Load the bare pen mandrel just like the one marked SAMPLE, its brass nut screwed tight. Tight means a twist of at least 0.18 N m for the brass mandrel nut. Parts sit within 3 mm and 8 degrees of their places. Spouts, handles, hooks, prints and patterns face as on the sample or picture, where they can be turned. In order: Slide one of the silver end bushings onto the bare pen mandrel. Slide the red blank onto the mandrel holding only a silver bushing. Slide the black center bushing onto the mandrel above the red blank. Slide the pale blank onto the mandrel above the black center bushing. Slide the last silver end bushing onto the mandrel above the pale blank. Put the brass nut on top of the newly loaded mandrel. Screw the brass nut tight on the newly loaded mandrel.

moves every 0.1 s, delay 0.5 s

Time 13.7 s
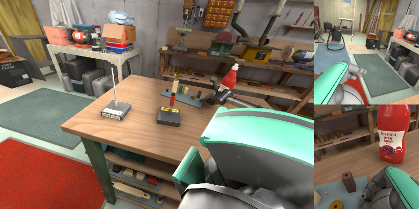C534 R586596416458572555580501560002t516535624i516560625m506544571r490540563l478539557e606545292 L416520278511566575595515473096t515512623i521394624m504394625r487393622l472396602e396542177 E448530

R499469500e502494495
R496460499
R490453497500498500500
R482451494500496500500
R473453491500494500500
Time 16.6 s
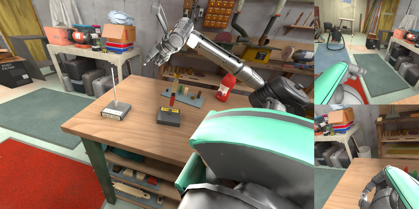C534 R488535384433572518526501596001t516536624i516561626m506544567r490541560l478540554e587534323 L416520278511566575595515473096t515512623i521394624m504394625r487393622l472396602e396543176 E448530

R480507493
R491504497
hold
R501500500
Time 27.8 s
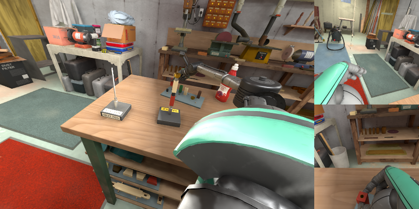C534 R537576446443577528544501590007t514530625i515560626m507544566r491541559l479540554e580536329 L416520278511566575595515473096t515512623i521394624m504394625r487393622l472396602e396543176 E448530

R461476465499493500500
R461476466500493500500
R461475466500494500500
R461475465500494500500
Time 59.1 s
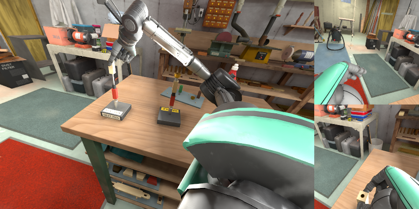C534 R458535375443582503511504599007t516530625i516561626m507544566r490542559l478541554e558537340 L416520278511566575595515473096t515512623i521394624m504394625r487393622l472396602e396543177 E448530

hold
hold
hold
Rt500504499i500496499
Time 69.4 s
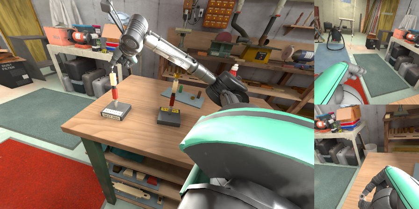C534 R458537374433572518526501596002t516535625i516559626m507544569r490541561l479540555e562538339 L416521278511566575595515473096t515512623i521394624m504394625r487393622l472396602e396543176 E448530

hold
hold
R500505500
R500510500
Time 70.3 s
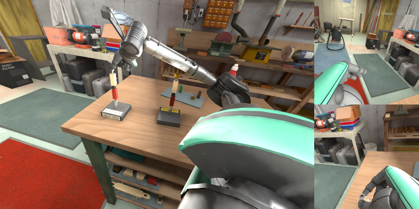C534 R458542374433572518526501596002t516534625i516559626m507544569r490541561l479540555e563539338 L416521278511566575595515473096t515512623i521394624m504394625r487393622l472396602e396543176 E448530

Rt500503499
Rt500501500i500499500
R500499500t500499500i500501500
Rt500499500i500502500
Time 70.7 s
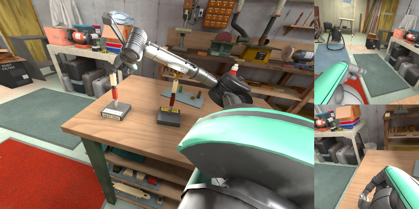C534 R458544374433572518526501596002t516534625i516559626m507544569r490541561l479540555e564539338 L416521278511566575595515473096t515512623i521394624m504394625r487393622l472396602e396543176 E448530

Rt500498500i500502500
Rt500497500i499503500
Rt500495500i499506500m500500501r500500501l500500501
Rt500490500i500510500m500500502r500500502l500500502
Rt500490500i500511500m500499503r500499503l500499503
Rt499492500m500499503r500499503
Rm499500502r500500502l500499502
Rm499501502r500500502l500500502
Rm500501502
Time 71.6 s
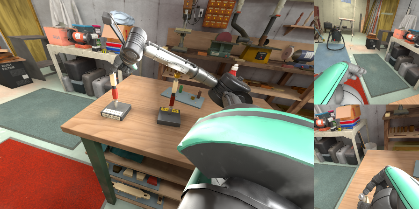C534 R458544374433572518526501596007t516531625i515562626m507544569r490541561l479540555e564539338 L416521278511566575595515473096t515512623i521394624m504394625r487393622l472396602e396543176 E448530

hold
Rm500500501r500500501
R500499500
R500498500
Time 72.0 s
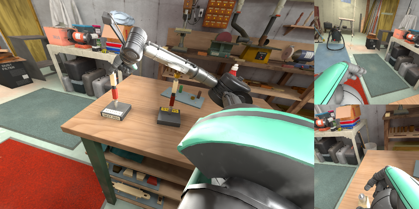C534 R458544374433572518526501596022t515520625i515573626m506543572r490540564l479539558e564539338 L416521278511566575595515473096t515512623i521394624m504394625r487393622l472396602e396543176 E448530

R500491500
R500485500
R501479500
R505479502
R514483505500499500500
R525491510501497498500
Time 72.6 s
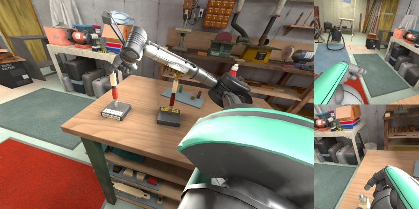C534 R458544374433572518526501596023t515520625i515574626m506543574r490540566l478539559e564539338 L416521278511566575595515473096t515512623i521394624m504394625r487393622l472396602e396543176 E448530

R537500515502494496500
R545507519502491494500
R550512521502489492500
R550515522503488491500e541489468
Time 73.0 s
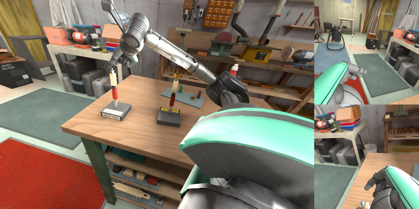C534 R459537374433572518526501596023t515520625i515574626m506543574r490540566l478539559e562538338 L416521278511566575595515473096t515512623i521394624m504394625r487393622l472396602e396543176 E448530

R549517522503487491500
R547518521503486491500
R545518520503485490500
R543518518504485489500
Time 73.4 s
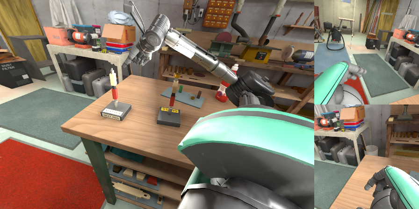C534 R475537381437576513517498599023t515520625i515574626m506543574r490540566l478539559e576535332 L416521278511566575595515473096t515512623i521394624m504394625r487393622l472396602e396543176 E448530

R541518518504486490500
R540519518504486490500
R539519517504486490500
R538519517504485489500
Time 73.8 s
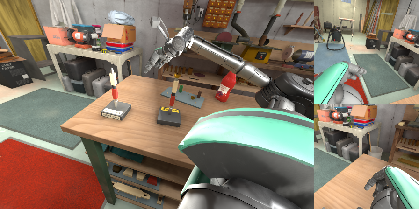C534 R495544389445584504497493600023t515520625i515574626m506543574r490540566l478539559e591530319 L416520278511566575595515473096t515512623i521394624m504394625r487393622l472396602e396543176 E448530

R538519517504485489500
R538520517503485489500
R539521516503486490500
R540522517504486490500
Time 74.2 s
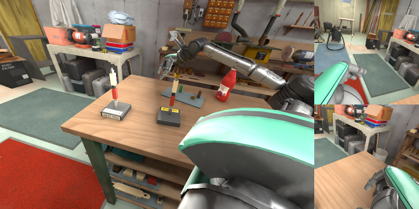C534 R512552396457590498476491597023t515520625i515574626m506543574r490540566l478539559e596529313 L416520278511566575595515473096t515512623i521394624m504394625r487393622l472396602e396543177 E448530

R541523517504486490500
R541524518504485489500
R542526518504485489500
R543527519504486489500
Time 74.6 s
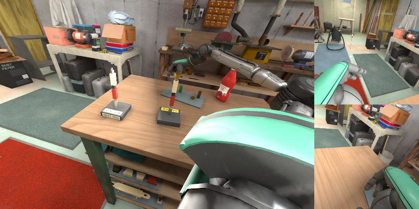C534 R528561403471596494455492589023t515520625i515574626m506543574r490540566l478539559e596530312 L416520278511566575595515473096t515512623i521394624m504394625r487393622l472396602e396543176 E448530

R545528519503487490500
R544529518503488491500
R539528516503491493500
R532525513502494495500
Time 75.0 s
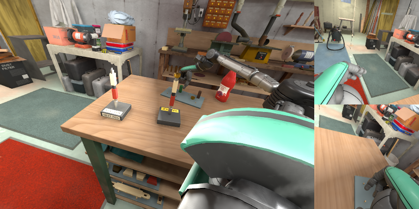C534 R543569409483598494439494579023t515520625i515574626m506543574r490540566l478539559e594532315 L416520278511566575595515473096t515512623i521394624m504394625r487393622l472396602e396543177 E448530

R522520509
R513514505501499499500
R506507502
R502502501
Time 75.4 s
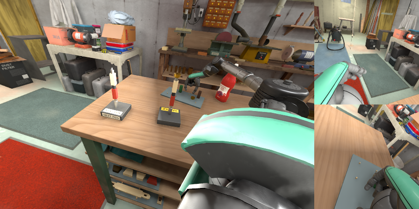C534 R563582417498600497424501565023t515520625i515574626m506543574r490540566l478539559e589534321 L416520278511566575595515473096t515512623i521394624m504394625r487393622l472396602e396543176 E448530

hold
R500500500
hold
R500503500
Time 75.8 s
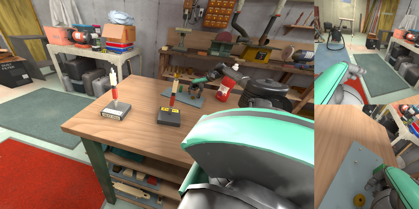C534 R571589421501600498421502561023t515520625i515574626m506543574r490540566l478539559e583536326 L416520278511566575595515473096t515512623i521394624m504394625r487393622l472396602e396542176 E448530

R500508500
R500511501
R500511500
R500507500
R501503500
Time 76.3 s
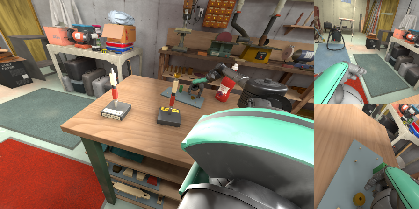C534 R571590421501600499421502561023t515520625i515574626m506543574r490540566l478539559e583537327 L416520278511566575595515473096t515512623i521394624m504394625r487393622l472396602e396543176 E448530

hold
hold
hold
Rt500507499i500493499
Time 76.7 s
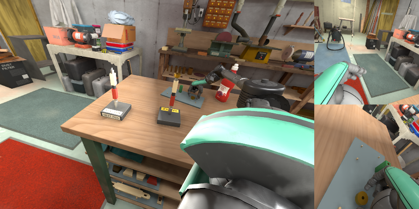C534 R571593421501600499421502561023t515520625i515574626m506543574r490540566l478539559e582537327 L416520278511566575595515473096t515512623i521394624m504394625r487393622l472396602e396543176 E448530

hold
hold
Rt500504500i500496500
Ri500496500
Rt500498500i500499500
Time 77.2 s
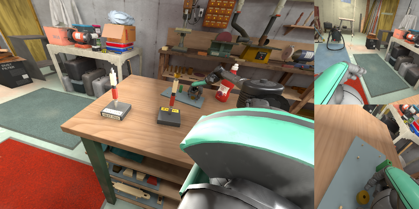C534 R571594421501600499421502561023t515520625i515574626m506543574r490540566l478539559e582537327 L416520278511566575595515473096t515512623i521394624m504394625r487393622l472396602e396543176 E448530

Rt500502499i500497499r500500499
Rt501507498i501493498m500500497r500500497l500500497
Rt501508498l501500497
Rt501508498i501493498m500500497r500500497
Rt500507499m500500497r500500497l501501498
Rm500500497r500500497l501500498
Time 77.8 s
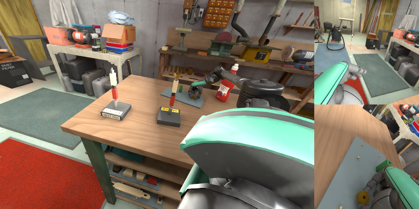C534 R571594421501600499421502561014t515526624i515567625m506543574r490540566l478539559e582537327 L416520278511566575595515473096t515512623i521394624m504394625r487393622l472396602e396543176 E448530

Rm500500497r500500497l500500498
R500498499m500500497r500500497l500500498
R500492500
R499485499m500500497r500501498l500501498
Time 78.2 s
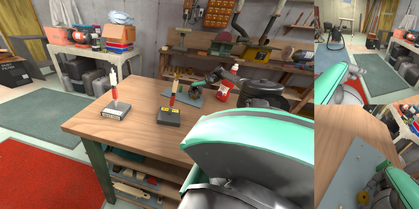C534 R571594421501600499421502561012t515527624i516565625m506543571r490540563l479539557e582537327 L416520278511566575595515473096t515512623i521394624m504394625r487393622l472396602e396543176 E448530

R493482497
R486482494m500500497r499501498l500501498
R475480490500498500500
R465477485500495500500
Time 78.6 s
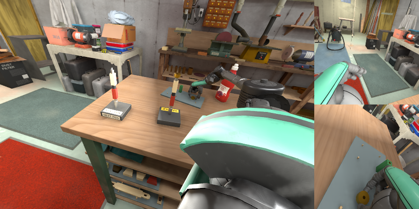C534 R571594421501600499421502561012t515527624i516565625m506544567r491540559l479540554e582537327 L416520278511566575595515473096t515512623i521394624m504394625r487393622l472396602e396543176 E448530

R456474482499493500500t501508498m500501499r500502499l500501499
R452473480499491500500e505500495
R450473480500490500500
R450473480500490500500
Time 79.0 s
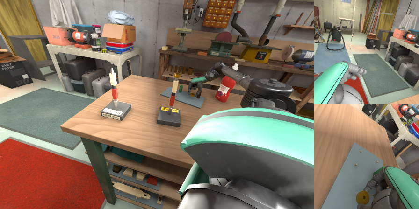C534 R568587420502600499421502561012t515527624i516565625m506544564r490541557l479541552e584536325 L416520278511566575595515473096t515512623i521394624m504394625r487393622l472396602e396543176 E448530

R450473480499489500500
R450474479499488501500
R450474480500487501500
R450474480500488501500
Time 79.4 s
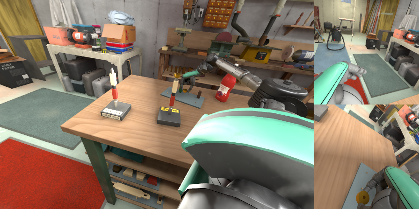C534 R553578414502600499416503554012t515527624i516565625m506544563r490542556l478542551e588534322 L416520278511566575595515473096t515512623i521394624m504394625r487393622l472396602e396543177 E448530

R450474480499488500500
R450475479499487500500
R450475480500487500500
R450475480500487501500
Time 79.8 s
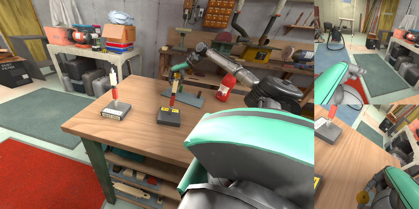C534 R530566404502600499408502539012t515528624i516566625m506545563r490542556l478542551e587534323 L416520278511566575595515473096t515512623i521394624m504394625r487393622l472396602e396543176 E448530

R450475480500488501500
R450476479500488500500
R449476479500489500500e464495516
R449477479499489500500e461491514
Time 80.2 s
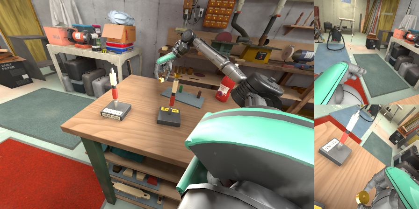C534 R510556396503600499403503522012t515528624i516566625m506545563r490542556l478542551e579535329 L416520278511566575595515473096t515512623i521394624m504394625r487393622l472396602e396543176 E448530

R449477479500490501500
R449479479500491500500
R452482481500493500500
R456485482500495500500
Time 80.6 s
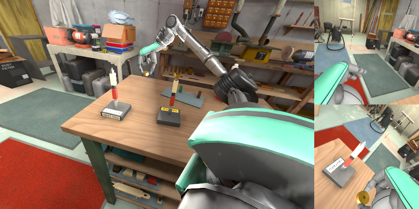C534 R489546388503600500400503505012t515528624i516566625m506545563r490542556l478542551e567535336 L416520278511566575595515473096t515512623i521394624m504394625r487393622l472396602e396542176 E448530

R468492487500497501500
R479499491
R491502496
hold
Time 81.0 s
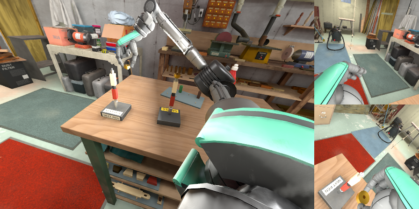C534 R468537380503600500400503492012t515528624i516566625m506545563r490542556l478542551e550531341 L416521278511566575595515473096t515512623i521394624m504394625r487393622l472396602e396543176 E448530

hold
hold
hold
R500502500
